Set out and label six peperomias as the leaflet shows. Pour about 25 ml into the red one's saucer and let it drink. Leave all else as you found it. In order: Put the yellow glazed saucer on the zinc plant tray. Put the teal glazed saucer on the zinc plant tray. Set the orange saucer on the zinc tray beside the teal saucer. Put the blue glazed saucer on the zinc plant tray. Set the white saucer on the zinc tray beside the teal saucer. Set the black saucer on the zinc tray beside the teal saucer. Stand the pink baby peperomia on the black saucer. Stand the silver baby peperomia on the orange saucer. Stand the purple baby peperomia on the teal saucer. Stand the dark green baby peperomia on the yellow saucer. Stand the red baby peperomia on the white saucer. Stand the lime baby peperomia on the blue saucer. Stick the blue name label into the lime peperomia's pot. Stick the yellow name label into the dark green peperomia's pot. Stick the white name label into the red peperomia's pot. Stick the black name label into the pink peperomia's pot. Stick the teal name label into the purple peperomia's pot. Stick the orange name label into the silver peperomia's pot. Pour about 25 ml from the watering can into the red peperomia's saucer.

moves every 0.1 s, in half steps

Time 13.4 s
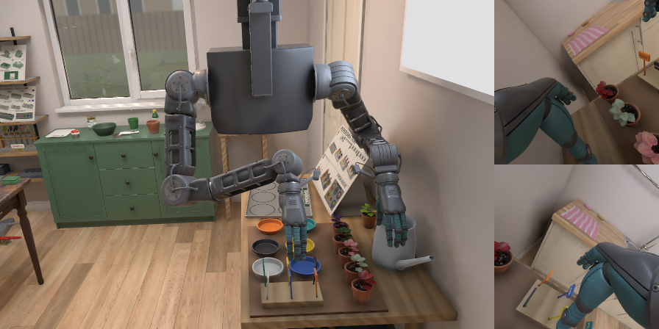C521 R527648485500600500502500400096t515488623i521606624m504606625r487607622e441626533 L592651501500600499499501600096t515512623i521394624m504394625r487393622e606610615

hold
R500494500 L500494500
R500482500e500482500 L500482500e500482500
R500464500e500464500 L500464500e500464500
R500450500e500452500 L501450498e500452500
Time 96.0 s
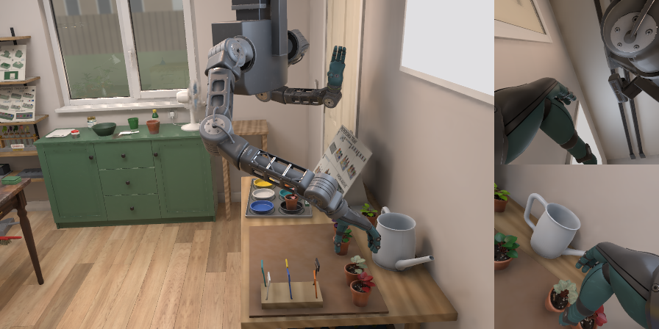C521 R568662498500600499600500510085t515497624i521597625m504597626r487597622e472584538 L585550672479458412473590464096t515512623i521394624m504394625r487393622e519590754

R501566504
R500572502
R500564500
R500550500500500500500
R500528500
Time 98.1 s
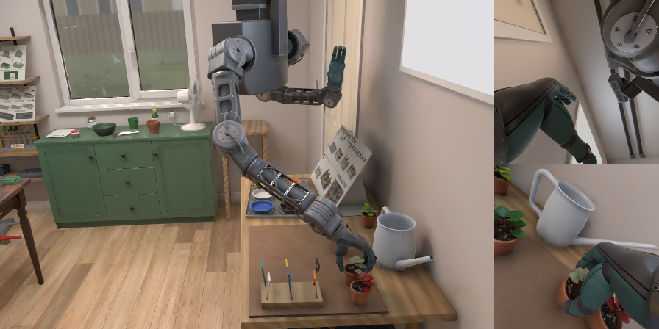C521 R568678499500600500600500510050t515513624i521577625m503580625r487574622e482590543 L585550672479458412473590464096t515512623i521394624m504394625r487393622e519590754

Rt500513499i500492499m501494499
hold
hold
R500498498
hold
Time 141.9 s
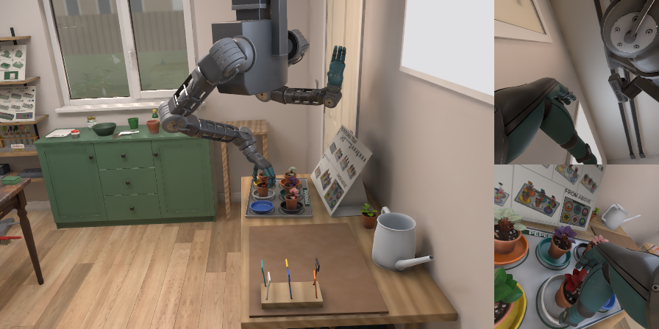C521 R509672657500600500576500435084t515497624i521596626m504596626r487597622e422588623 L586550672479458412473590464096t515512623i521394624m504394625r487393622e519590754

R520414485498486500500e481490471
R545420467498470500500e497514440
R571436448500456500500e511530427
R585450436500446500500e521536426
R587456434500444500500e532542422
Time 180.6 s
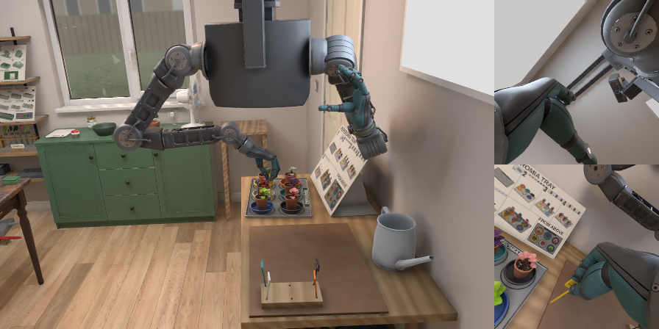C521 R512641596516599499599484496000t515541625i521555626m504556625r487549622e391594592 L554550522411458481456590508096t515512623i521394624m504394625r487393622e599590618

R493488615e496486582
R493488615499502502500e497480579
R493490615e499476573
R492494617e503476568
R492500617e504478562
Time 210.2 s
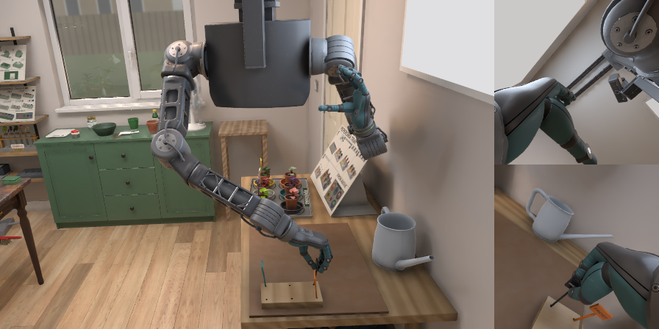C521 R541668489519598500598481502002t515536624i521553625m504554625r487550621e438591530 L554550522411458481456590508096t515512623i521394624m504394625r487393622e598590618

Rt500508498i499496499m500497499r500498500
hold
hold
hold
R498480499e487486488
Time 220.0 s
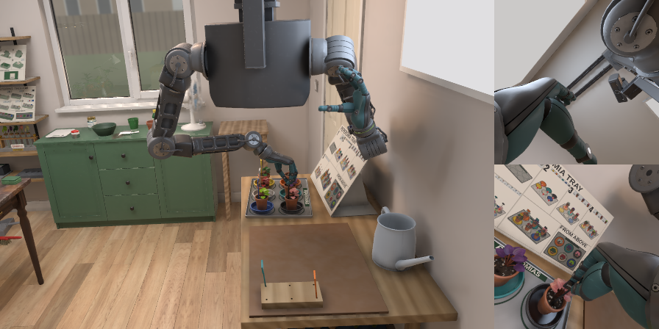C521 R533659624520597489598479492000t513542624i521554626m502557626r487547621e413607602 L554550522411458481456590508096t515512623i521394624m504394625r487393622e598590618

R501492498
R501486498e502500494
R500486500
R501490498
hold
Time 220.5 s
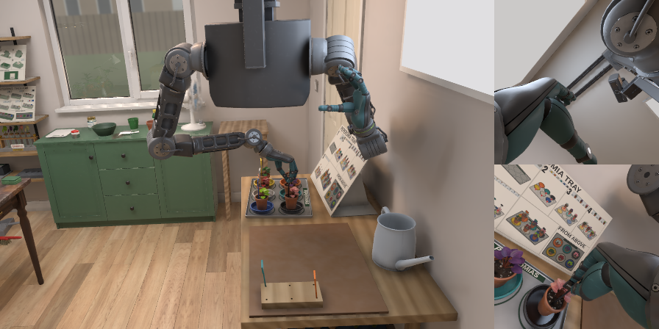C521 R533657623519598489598480492000t513542624i521554626m502557626r487547621e414607601 L554550522411458481456590508096t515512623i521394624m504394625r487393622e598590618

hold
hold
hold
hold
hold
R502504507
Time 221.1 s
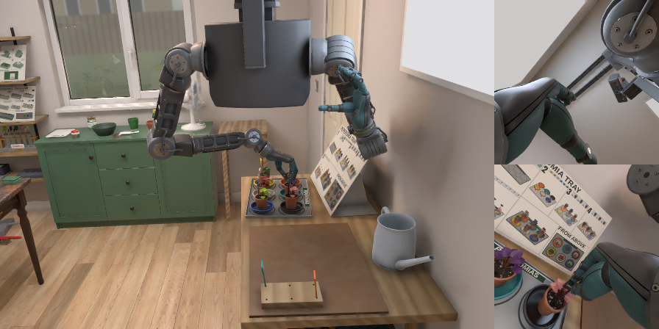C521 R533657623519598489598480492000t513542624i521554626m502557626r487547621e414607601 L554550522411458481456590508096t515512623i521394624m504394625r487393622e598590618

R505508512
R505514510
R501516502
R498512493
R495510490t505529486i498479491m503488495
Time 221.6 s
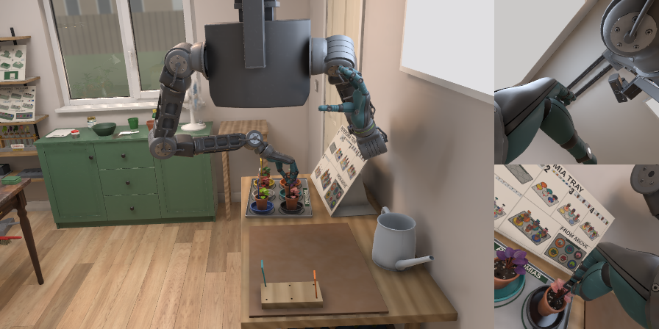C521 R534659625520597489598480492000t513542624i521554626m502557626r487547621e414607602 L554550522411458481456590508096t515512623i521394624m504394625r487393622e598590618

Rt501510496i499493497m501496498
Rt500499500i500501500m499501500r500501500
Rt500497500i501503500m499503500r500504500
Rt500495500i500505500m499505500r500506500
Rt502488500i500515500m501511499r500513500
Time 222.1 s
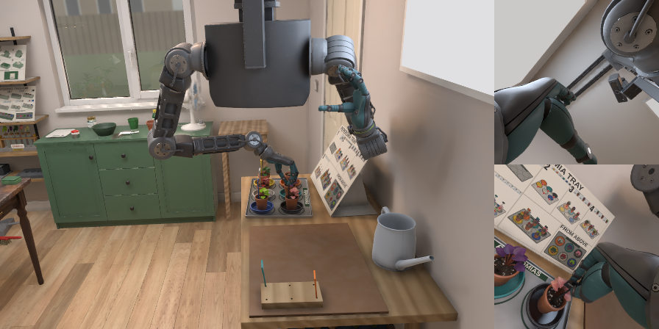C521 R533660624519598489598480492005t512539624i521557626m502560626r487550621e414607602 L554550522411458481456590508096t515512623i521394624m504394625r487393622e598590618

Rt502488500i500510499m501507499
Rt502493501i500505499m502502500r501509500
Rr500507500
Ri500498499m501498500
Ri500499500
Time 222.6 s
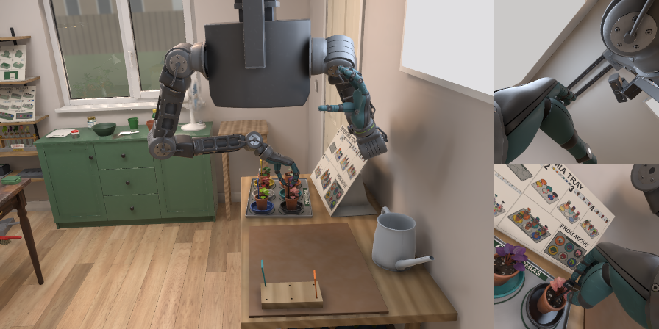C521 R533660624519598489598480492021t515529625i521565625m503565626r487564621e414607602 L554550522411458481456590508096t515512623i521394624m504394625r487393622e598590618

Ri500499500
hold
hold
R499482498
R498464491t500498500i500502500m500502500r500502500
R499462460
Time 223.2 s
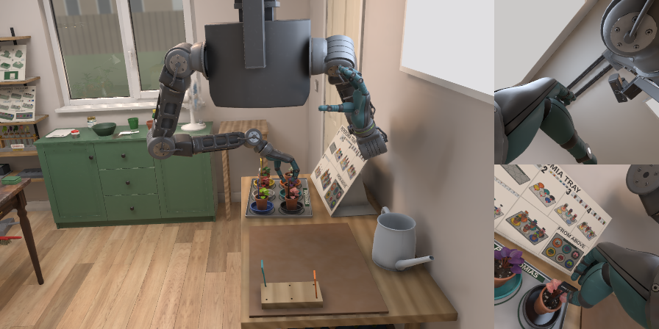C521 R533656623519598489598480492022t515528625i521565625m504565625r487566621e413607602 L554550522411458481456590508096t515512623i521394624m504394625r487393622e598590618

R502476425e492506450
R500488396502500501500e493506427
R501496387e493504419
R497500386503498503500
R495500386
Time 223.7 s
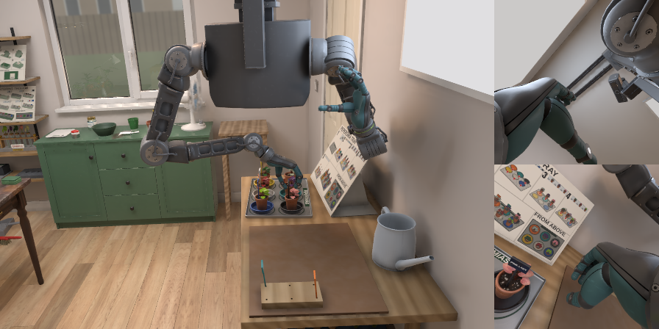C521 R533654596518598491598482493024t515527625i521566625m504566625r487567621e411608585 L554550522411458481456590508096t515512623i521394624m504394625r487393622e598590618

R493500385
R488502386502500501500
R486502387e487474412
R484500387501498502500e485468410
R482500386501498502500e486462414
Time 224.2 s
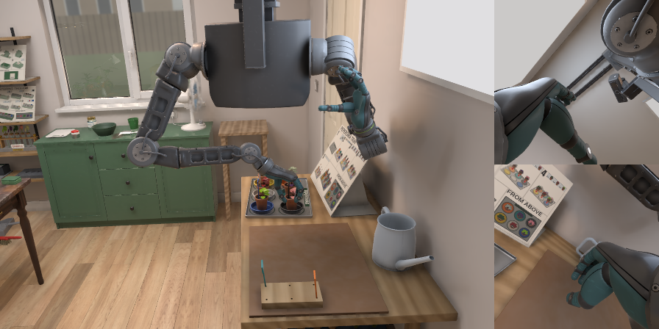C521 R529654568517598493598483494024t515527625i521566625m504566625r487567621e408603564 L554550522411458481456590508096t515512623i521394624m504394625r487393622e598590618

R480502387504498501500
R475502388
R473500389501500502500
R470500391501500502500
R468502390503498503500
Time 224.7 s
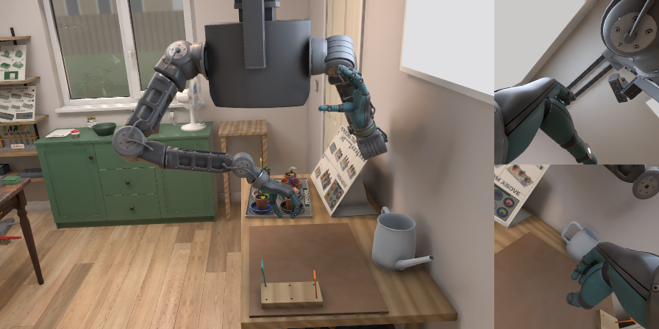C521 R523655539515599495599484494024t515527625i521566625m504566625r487567621e404590545 L554550522411458481456590508096t515512623i521394624m504394625r487393622e598590618

R464502391
R463500393502498501500e494424429
R460502396502500501500
R460502396503498503500
R463502409
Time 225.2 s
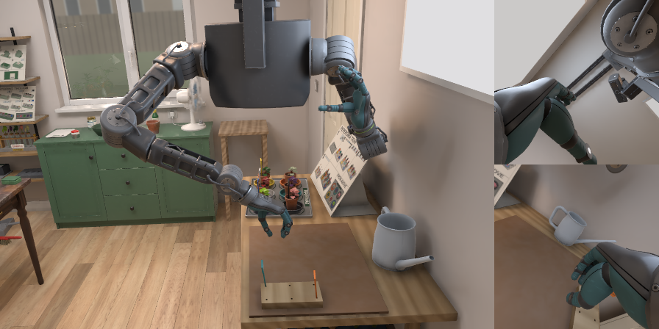C521 R512655513513599497599486496024t515527625i521566625m504566625r487567621e403571527 L554550522411458481456589508096t515512623i521394624m504394625r487393622e598590618

R467498421
R466502431e515442465
R464502424e498482493
R461502421504500501500
R467500436
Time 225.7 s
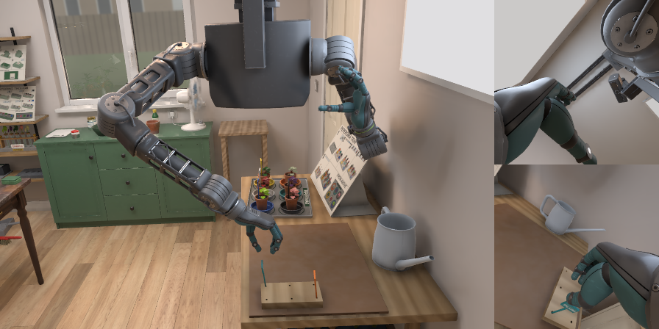C521 R503656493513599499599487495024t515527625i521566625m504566625r487567621e404562522 L554550522411458481456590508096t515512623i521394624m504394625r487393622e599590618

R476500453
R489500476
hold
R498500499
hold
hold
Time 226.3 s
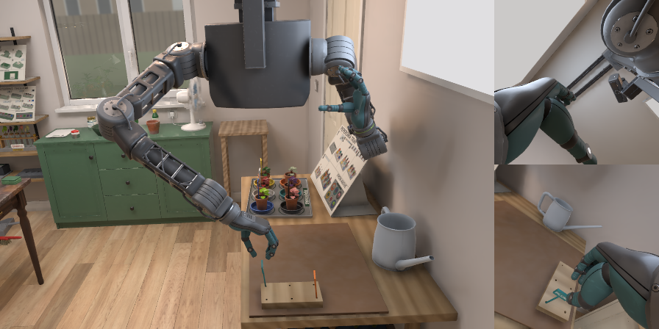C521 R501656489513599499599487496024t515527625i521566625m504566625r487567621e403565524 L554550522411458481456590508096t515512623i521394624m504394625r487393622e599590618

R500512500499500498500
R502524501498500491500
R501540502501500490500
R501546502500500492500
R503542503499500496500
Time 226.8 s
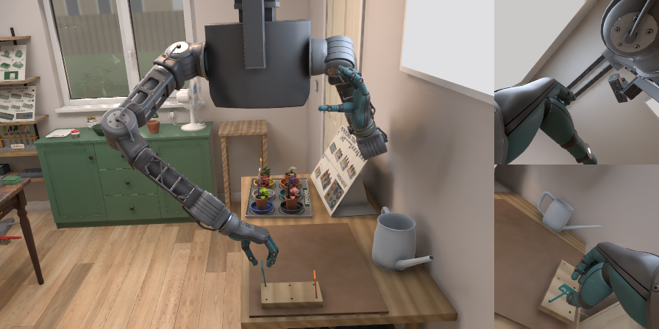C521 R501663489519598499598481496024t515527625i521566625m504566625r487567621e404574529 L554550522411458481456590508096t515512623i521394624m504394625r487393622e599590618

R503532503
R502518501e510508501
hold
R500502500
Rt500507500i500495500m500495500r500496500
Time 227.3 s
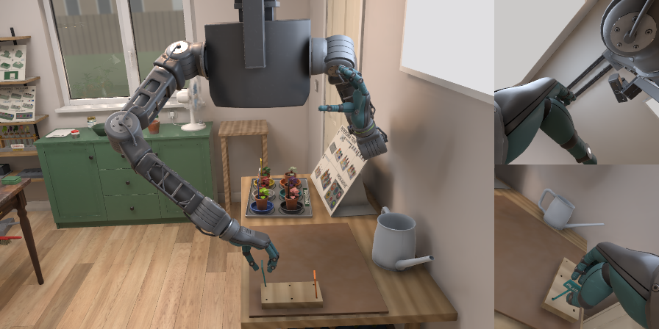C521 R502667490519598499598481496024t515527625i521566625m504566625r487567621e405577530 L554550522411458481456590508096t515512623i521394624m504394625r487393622e598590618

hold
Rt500507500i500495500m500495500r500496500
Rt500506500i500495500m500495500r500496500
Rt500506500i500495500m500495500r500496500
Rt500506500i500494500m500495500r500496500
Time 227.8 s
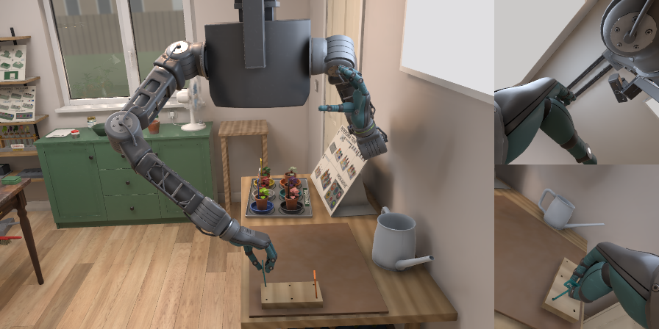C521 R502667490519598499598481496006t515537625i521558626m504558625r487560621e405577530 L554550522411458481456590508096t515512623i521394624m504394625r487393622e598590618

Rt500506500i500494500m500495500r500496500
Rt500505500i500494500m500495500r500496500
Rt500503499i500498500m500499500r500493500
Rt501508497i499497498m501499499r500493500
Rt501511495i499496497m501499498
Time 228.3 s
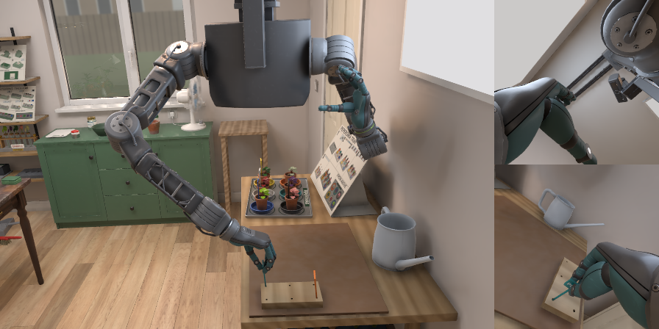C521 R502667490519598499598481496001t515540625i521555626m504556626r487552621e405577530 L554550522411458481456590508096t515512623i521394624m504394625r487393622e598590618

Rt501510496
Rt501509497i500494498m500496498r500498500
Rm500496499
hold
R500496500
R499482498
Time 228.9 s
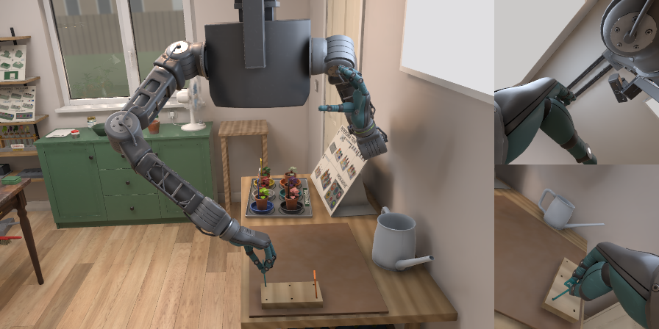C521 R502667490519598499598481496000t515540625i521555626m504556626r487549621e405576530 L554550522411458481456590508096t515512623i521394624m504394625r487393622e598590618

R496462499
R494446513
R491442537e463446491
R487456569e457442496
R482474593
